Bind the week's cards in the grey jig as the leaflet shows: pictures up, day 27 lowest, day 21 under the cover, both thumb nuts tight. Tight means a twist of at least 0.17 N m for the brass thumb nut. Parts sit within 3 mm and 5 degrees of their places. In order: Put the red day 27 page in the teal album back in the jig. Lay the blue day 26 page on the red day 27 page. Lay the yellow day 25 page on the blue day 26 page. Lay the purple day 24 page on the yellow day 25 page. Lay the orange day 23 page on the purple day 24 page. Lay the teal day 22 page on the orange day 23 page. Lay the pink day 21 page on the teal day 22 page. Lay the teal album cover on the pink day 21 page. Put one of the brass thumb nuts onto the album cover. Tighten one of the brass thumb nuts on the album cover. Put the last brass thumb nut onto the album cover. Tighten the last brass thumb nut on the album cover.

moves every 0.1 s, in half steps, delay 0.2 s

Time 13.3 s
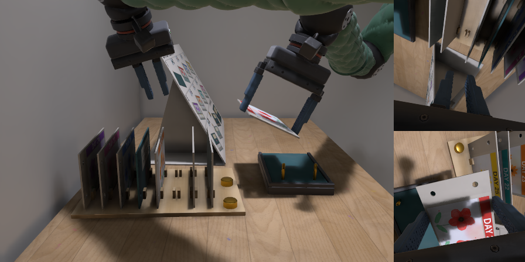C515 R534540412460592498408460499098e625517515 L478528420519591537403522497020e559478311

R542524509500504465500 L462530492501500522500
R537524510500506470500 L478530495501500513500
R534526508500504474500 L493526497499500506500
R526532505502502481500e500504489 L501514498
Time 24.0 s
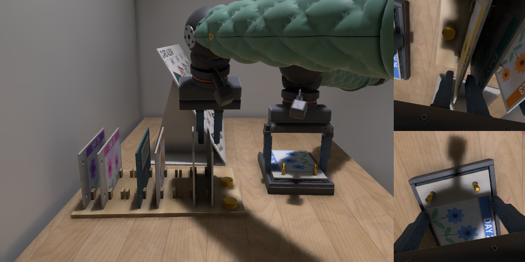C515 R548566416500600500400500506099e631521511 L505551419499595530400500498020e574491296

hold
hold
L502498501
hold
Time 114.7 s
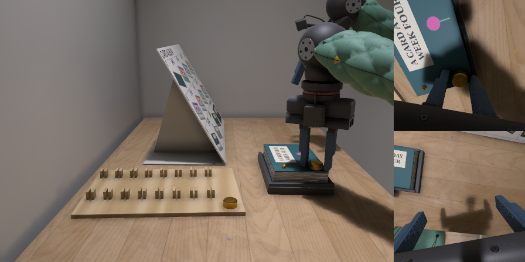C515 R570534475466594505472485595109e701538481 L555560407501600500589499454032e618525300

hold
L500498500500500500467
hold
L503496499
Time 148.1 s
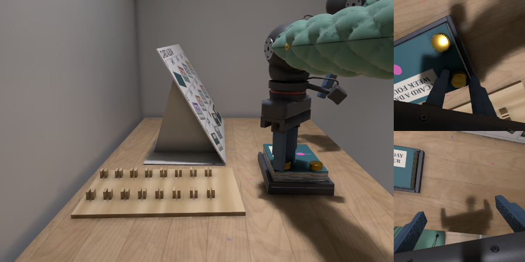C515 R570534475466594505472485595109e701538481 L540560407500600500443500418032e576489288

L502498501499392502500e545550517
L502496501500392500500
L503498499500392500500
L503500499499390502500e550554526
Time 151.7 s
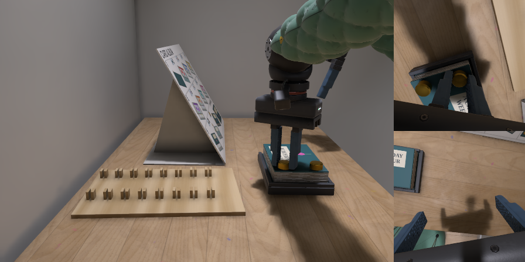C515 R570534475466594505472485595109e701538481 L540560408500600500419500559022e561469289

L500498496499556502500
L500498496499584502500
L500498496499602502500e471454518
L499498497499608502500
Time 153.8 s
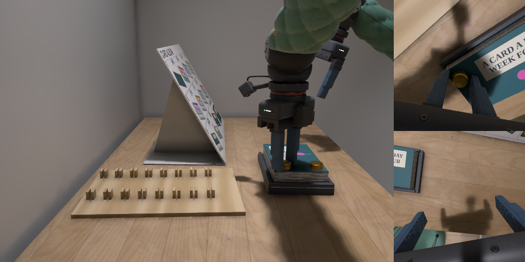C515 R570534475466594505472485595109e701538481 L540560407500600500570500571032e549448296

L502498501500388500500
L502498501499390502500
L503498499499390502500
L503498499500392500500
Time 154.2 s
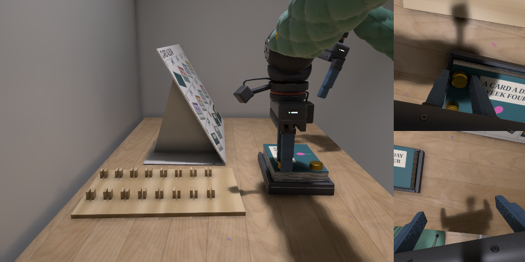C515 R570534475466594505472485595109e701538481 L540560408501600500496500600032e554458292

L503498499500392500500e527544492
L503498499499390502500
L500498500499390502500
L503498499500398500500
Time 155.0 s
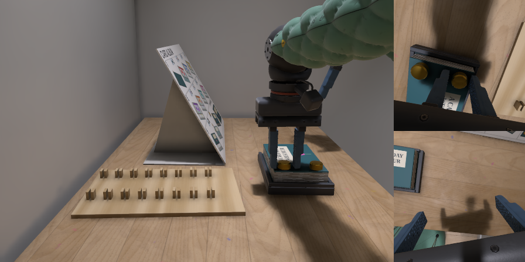C515 R570534475466594505472485595109e701538481 L540560407501600500400501498032e567477288

L502498501500464500500
L503496499500458500500
L503496499500430500500
L503498499500404500500e531542505
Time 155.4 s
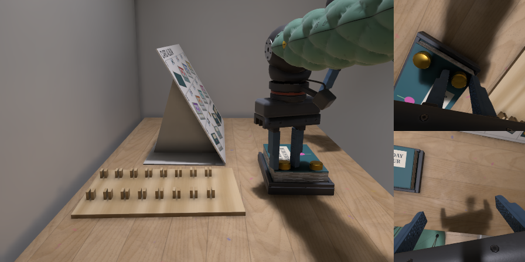C515 R570534475466594505472485595109e701538481 L540560408500600500405500470032e569481288

L503498499499394502500
L502498501499392502500
L502498501500390500500
L502498501500392500500e542548514
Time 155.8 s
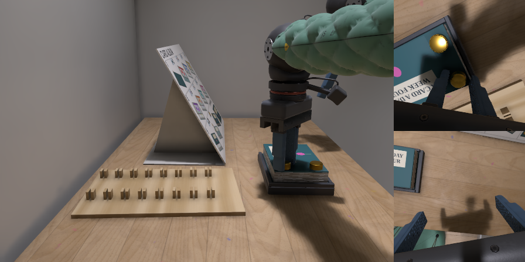C515 R570534475466594505472485595109e701538481 L540560407500600500442500419032e576489288

L502498501499390502500
L502498501499390502500
L503498499499390502500e551554524
L503498499499390502500
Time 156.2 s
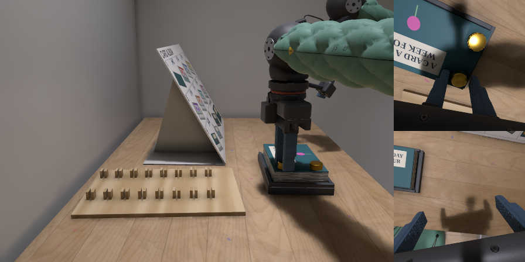C515 R570534475466594505472485595109e701538481 L540560408500600500521500402032e586501291

L502498501500390500500e552552531
L503500499500402500500
L501498498499444502500
L501498498499480502500
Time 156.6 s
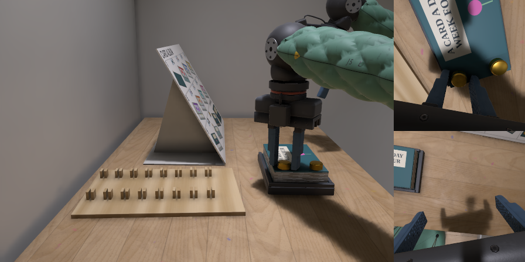C515 R570534475466594505472485595109e701538481 L540560408501600500587499451032e598513296

hold
L502498501500500500467
hold
hold
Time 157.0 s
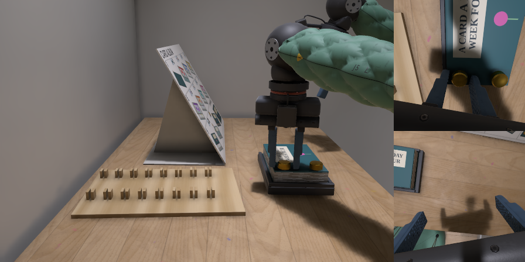C515 R570534475466594505472485595109e701538481 L540560407500600500597500475032e602517298

L503496499
hold
hold
L503496499500512500500
L503496499500552500500
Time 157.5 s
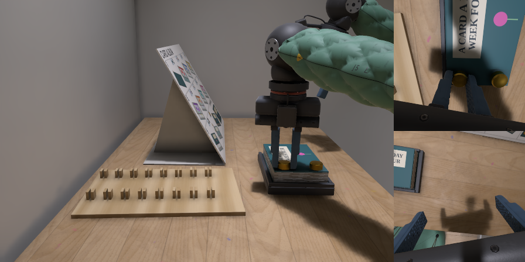C515 R570534475466594505472485595109e701538481 L540560408500600500597500474022e602517299

L503498499500590500500e446452474
L501498498500606500500
L501498498500612500500
L503498499500610500500e442444479
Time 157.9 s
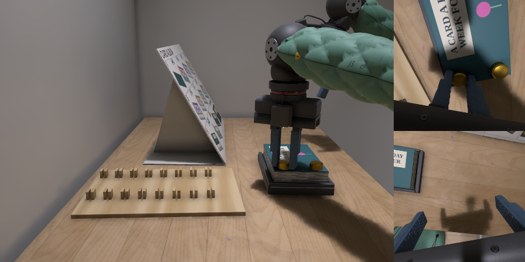C515 R570534475466594505472485595109e701538481 L540560408500600500582500442022e597511295

L503498499500608500500
L503498497500610500500
L503498497500608500500e452446490
L503498497500612500500
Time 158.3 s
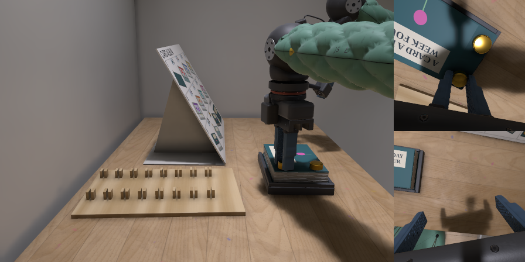C515 R570534475466594505472485595109e701538481 L540560408500600500512500401022e585499290

L503498497500612500500
L503498497500610500500e455446498
L502498496500608500500
L502498496500610500500
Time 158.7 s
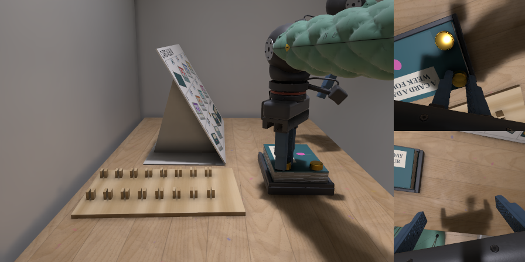C515 R570534475466594505472485595109e701538481 L540560408500600500435500424022e575488288

L502498496500612500500
L502498496500608500500e462448507
L502498496499600502500
L502498496499578502500
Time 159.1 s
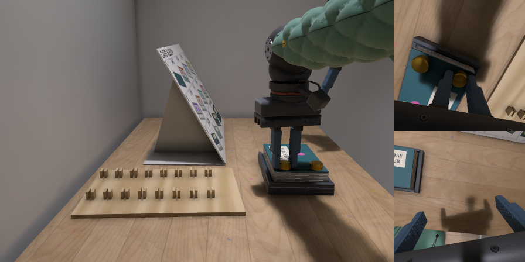C515 R570534475466594505472485595109e701538481 L540560408500600501400500498022e567477288

L502498496497552501500
L502498496499540502500
L502498496500536500500
L502498496500536500500
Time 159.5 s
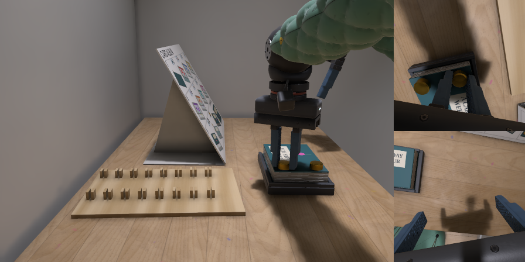C515 R570534475466594505472485595109e701538481 L540560408500600500415500553022e562469289

L500498496499538502500
L500498496499538502500
L503498499500492500500
hold
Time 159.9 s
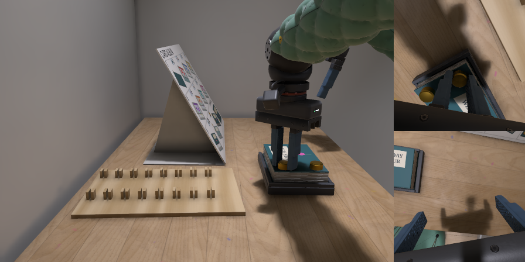C515 R570534475466594505472485595109e701538481 L540560408500600501433500574022e560466289

hold
hold
hold
L503498499500502500500
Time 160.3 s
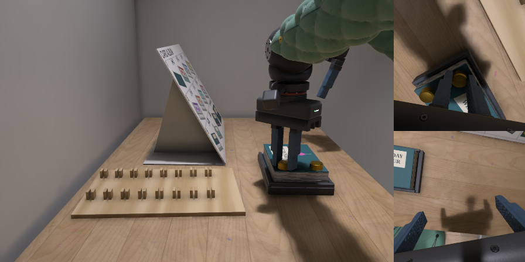C515 R570534475466594505472485595109e701538481 L540560408500600501431500572022e560467289

L503498499500506500500
L503498499500510500500
L503498499500510500500
hold
hold
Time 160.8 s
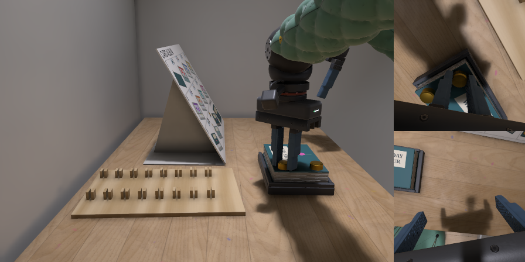C515 R570534475466594505472485595109e701538481 L540560408500600500434500575022e560467289

L503498499500502500518
hold
hold
hold
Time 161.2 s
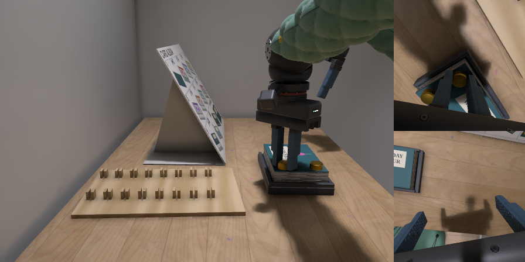C515 R570534475466594505472485595109e701538481 L540560408500600500435500576023e560466289

L500494500500500500530
L500480500
L503462497
L511446490502500505500
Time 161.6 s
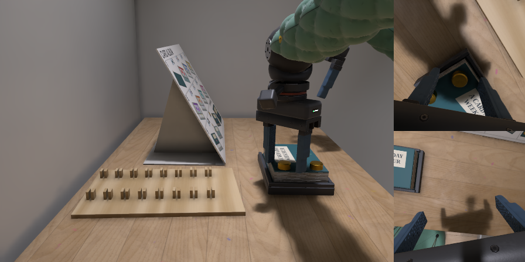C515 R570534475466594505472485595109e701538481 L540560408500600500435500576070e560466289

L519434482506500511500
L531426470509498519500e511466444
L539422460509498524500
L539424460509498524500
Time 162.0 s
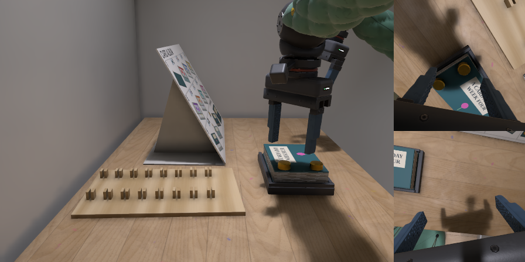C515 R570534475466594505472485595109e701538481 L543548405494600503435494576070e560462284

L536430463510498522500
L531440468509498519500
L526452476507498514500
L521462483506500511500
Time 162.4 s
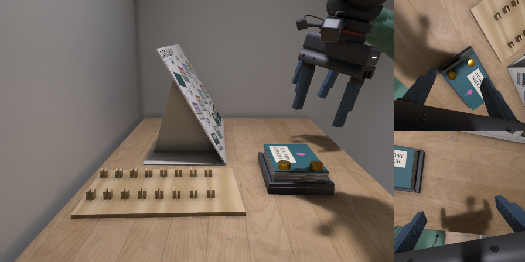C515 R570534475466594505472485595109e701538481 L551532397477597511437477574070e565455269

L516472487503500508500
L509484493500500504500
hold
hold
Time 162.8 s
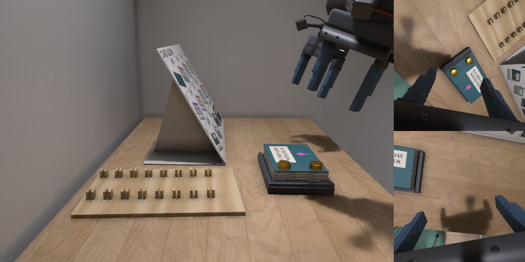C515 R570534475466594505472485595109e701538481 L555525393469594514438469573070e569453262

hold
L504498502
hold
L505498504
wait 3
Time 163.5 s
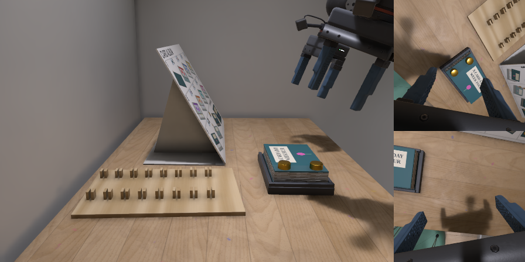C515 R570534475466594505472485595109e701538481 L555525393469594514439469573070e569453262

hold
hold
hold
hold
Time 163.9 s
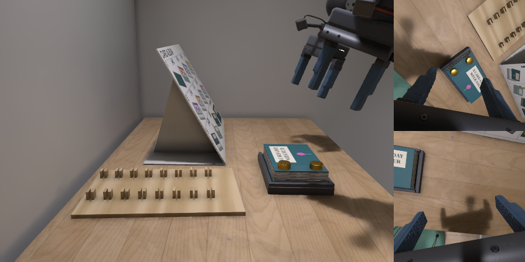C515 R570534475466594505472485595109e701538481 L555525393469594514439469573070e569453262

hold
hold
hold
hold
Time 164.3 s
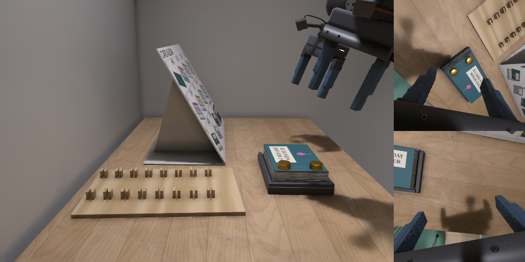C515 R570534475466594505472485595109e701538481 L555525393469594514439469573070e569453262

done
